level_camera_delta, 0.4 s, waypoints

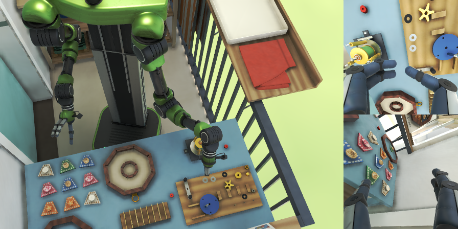R -492 1521 626, -8 15 -99, -28 -95 -12, 126, tips 0 -75 146, 12 74 147, -12 74 147. L 213 1527 499, 1 100 6, -3 6 -100, 16, tips 0 17 129, 12 -16 130, -12 -16 130. Base. Camera 1674, 3 89 45, 100 -3 0

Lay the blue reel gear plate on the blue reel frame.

R498500500500500500500t500500500i500500500m500500500 L499500500500500500501t500500500i500500500m500500500 B522437428
